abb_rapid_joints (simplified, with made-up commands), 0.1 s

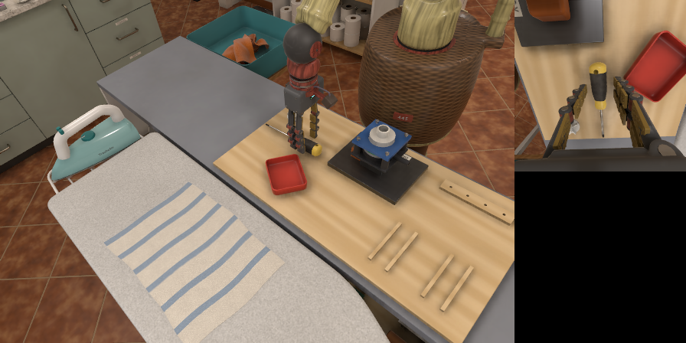R joints 24 12 36 93 0 39 87, 521 -218 56, -1 0 -100, 93 -37 -1, 52. Torso joints 243. Camera 1192 33 747, -56 -35 -75, -41 90 -12
MoveAbsJ [24.1,12.1,35.9,93.0,0.2,39.1,87.2], v10, fine, tool0;
g_MoveTo 51.9;
Set_torso [243.1];

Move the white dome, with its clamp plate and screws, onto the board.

MoveAbsJ [21.7,7.9,34.0,94.9,0.4,43.3,89.5], v300, fine, tool0;
g_MoveTo 73.9;
